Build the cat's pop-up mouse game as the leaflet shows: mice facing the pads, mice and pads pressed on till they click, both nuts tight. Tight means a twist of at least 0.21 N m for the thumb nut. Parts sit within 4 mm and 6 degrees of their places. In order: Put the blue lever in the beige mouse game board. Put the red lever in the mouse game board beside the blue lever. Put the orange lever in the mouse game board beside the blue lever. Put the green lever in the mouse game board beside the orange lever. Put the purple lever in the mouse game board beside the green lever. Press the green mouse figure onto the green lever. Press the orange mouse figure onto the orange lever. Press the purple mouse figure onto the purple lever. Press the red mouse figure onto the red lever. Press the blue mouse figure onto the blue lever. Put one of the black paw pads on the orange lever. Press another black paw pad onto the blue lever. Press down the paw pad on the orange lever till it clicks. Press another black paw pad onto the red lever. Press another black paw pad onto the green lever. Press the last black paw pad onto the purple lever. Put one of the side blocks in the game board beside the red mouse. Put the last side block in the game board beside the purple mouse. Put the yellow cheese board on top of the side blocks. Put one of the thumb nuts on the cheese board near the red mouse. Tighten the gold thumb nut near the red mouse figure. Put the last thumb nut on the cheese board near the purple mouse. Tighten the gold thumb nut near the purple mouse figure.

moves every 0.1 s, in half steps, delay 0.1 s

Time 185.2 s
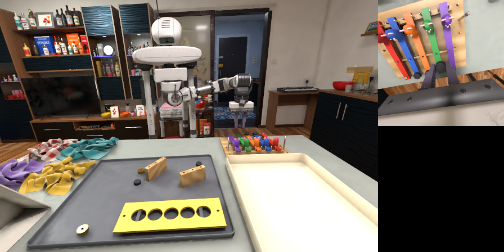C519 R567574458500600500400500500025e559529547

R616504538
R614506536500502498500
R602516532
R581532527
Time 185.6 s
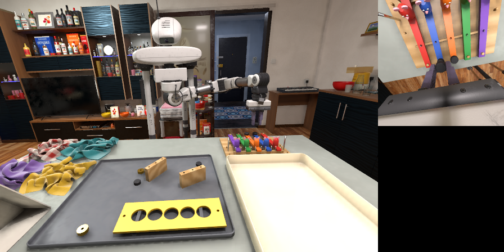C519 R591574467500600499400500501025e558529550

R553544517
R526544505
R508536498
R500524498500500500500
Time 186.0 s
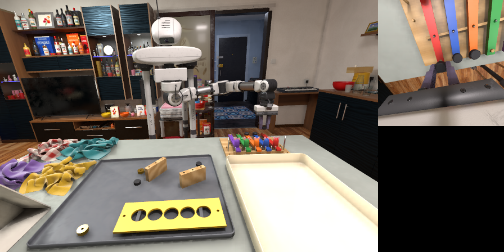C519 R601583470500600499400500501025e558533550

R500514500
R500506500
hold
hold
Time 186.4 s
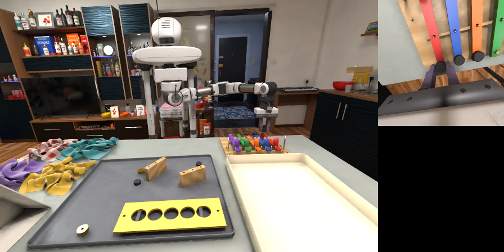C519 R601586470500600499400500501025e558535550

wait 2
R498504498
R498510498
R500514500
R500516500498500500500
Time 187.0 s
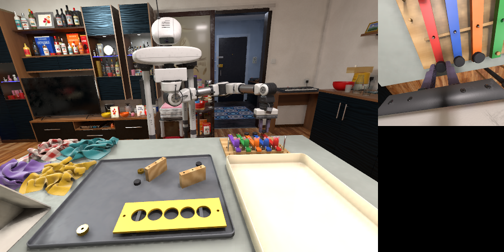C519 R601587470500600499400500501025e559536550

R500516502490500499500
R500516502484500501500
R500516502480500501500
R500516500480500501500
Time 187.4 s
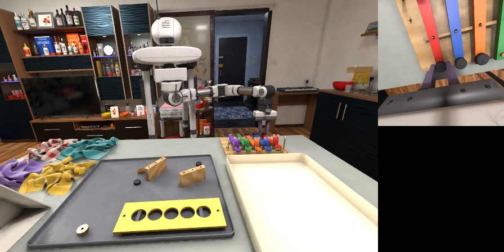C519 R601590470500600491400500501025e557539553

R500518498488500499500
R500522498496500500500
R500524496
hold
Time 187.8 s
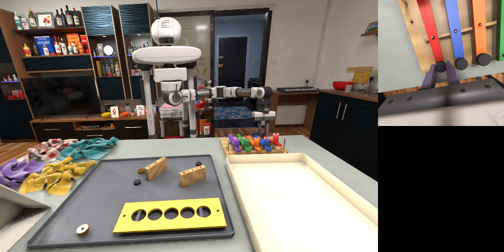C519 R601591470501599483400501501025e556543558

hold
hold
R500506498510500503500
R500488498518500501500
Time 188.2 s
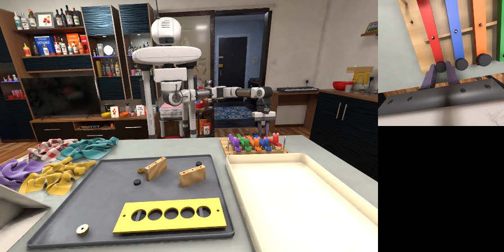C519 R601592470501599484400501501025e556543558

R500472500522500501500
R500462502520500499500
R500474500512500499500
hold
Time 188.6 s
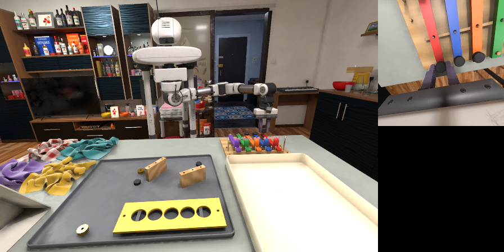C519 R601586470501600498400501501025e558536551

R500498500
hold
hold
hold
R500506500
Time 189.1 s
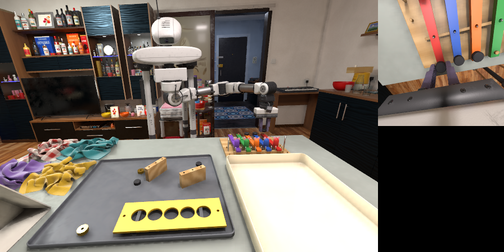C519 R601585470501600499400501501025e558535550

R498512500
R498514500
R500514500
R500516500492500502500
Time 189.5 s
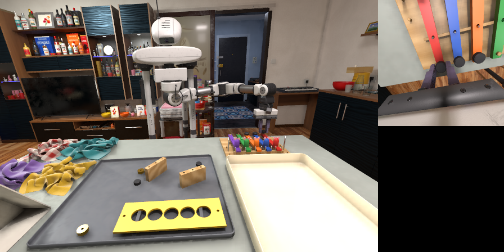C519 R601588470501600499400501501025e558536550

R500518500482500501500
R500516502478500501500
R500514500480500499500
R500518498488500499500
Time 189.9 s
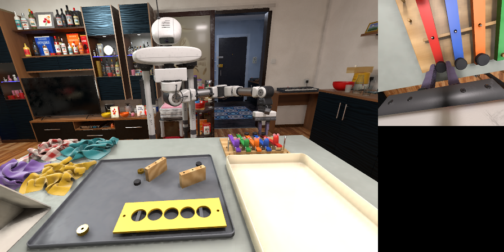C519 R601591470500599487400500501025e557541555

R500520498
R500520498
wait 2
R500512498
R500504498502500502514
